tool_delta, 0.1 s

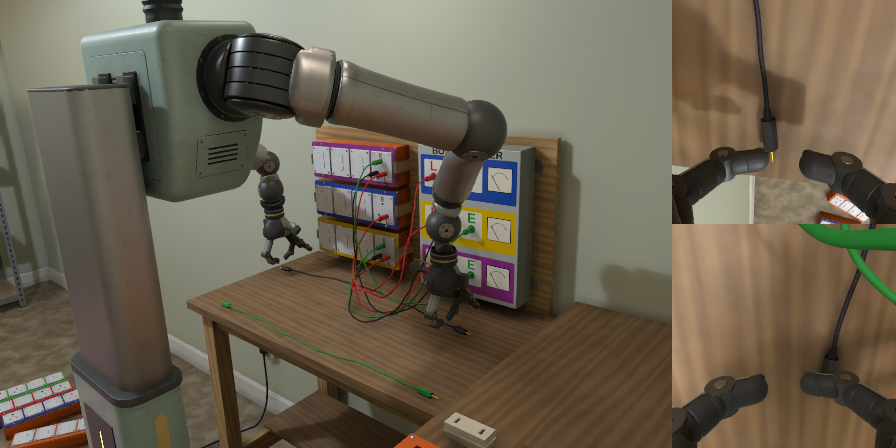R 213 590 1171, 1 100 2, 67 -2 74, 22, tips 0 -20 129, 23 103 129, 0 19 131, -23 102 130. L -204 589 1651, 5 100 6, -69 8 -72, 21, tips 0 20 129, 23 -101 130, 0 -18 131, -23 -103 129. Base. Camera 626, -2 28 96, 100 6 0

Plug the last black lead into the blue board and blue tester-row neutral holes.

R492529497496500500501t500500500i500500500m500500500r500502498 L500500500500500500501t500500500i500498499m500500500r500501500 B500500500
